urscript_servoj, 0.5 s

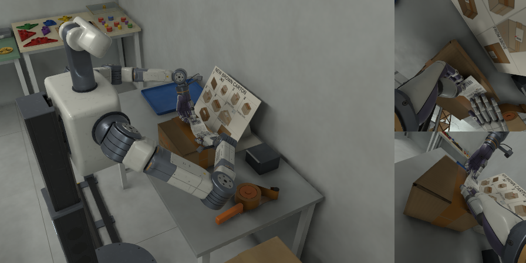R joints 51 34 -74 88 92 -39 -44, 531 -16 89, 6 24 -97, 21 95 25, 30, tips 56 104 75, 27 143 97, 4 154 101, -17 145 97, -40 123 85. L joints 57 44 -64 84 -93 78 -62, 570 161 155, -7 -86 -50, -5 -49 87, 0, tips 16 -42 124, 21 -53 125, 4 -51 125, -12 -47 122, -27 -49 110. Torso joints 743. Base. Camera -204 -1062 1154, 44 68 -59, 84 -54 0
servoj([0.8988, 0.5969, -1.2884, 1.5356, 1.6045, -0.6751, -0.7671]) # right
rq_move(176) # right
set_thumb([0.056, 0.104, 0.075]) # right
set_index([0.027, 0.143, 0.097]) # right
set_middle([0.004, 0.154, 0.101]) # right
set_ring([-0.017, 0.145, 0.097]) # right
set_little([-0.040, 0.123, 0.085]) # right
servoj([1.0029, 0.7686, -1.1198, 1.4728, -1.6177, 1.3581, -1.0830]) # left
rq_move(255) # left
set_thumb([0.016, -0.042, 0.124]) # left
set_index([0.021, -0.053, 0.125]) # left
set_middle([0.004, -0.051, 0.125]) # left
set_ring([-0.012, -0.047, 0.122]) # left
set_little([-0.027, -0.049, 0.110]) # left
set_torso([0.743])
set_base([0.000, 0.000, 0.0000])

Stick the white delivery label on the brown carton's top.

servoj([0.8900, 0.5820, -1.2905, 1.5167, 1.6010, -0.6674, -0.7778]) # right
rq_move(175) # right
set_index([0.026, 0.143, 0.098]) # right
set_middle([0.004, 0.155, 0.100]) # right
set_ring([-0.017, 0.147, 0.096]) # right
set_little([-0.040, 0.122, 0.086]) # right
servoj([1.0028, 0.7684, -1.1195, 1.4714, -1.6172, 1.3578, -1.0841]) # left
rq_move(231) # left
set_thumb([0.015, -0.033, 0.124]) # left
set_index([0.021, -0.062, 0.125]) # left
set_middle([0.004, -0.060, 0.126]) # left
set_ring([-0.012, -0.057, 0.122]) # left
set_little([-0.027, -0.059, 0.110]) # left
set_base([0.000, 0.000, 0.0001])
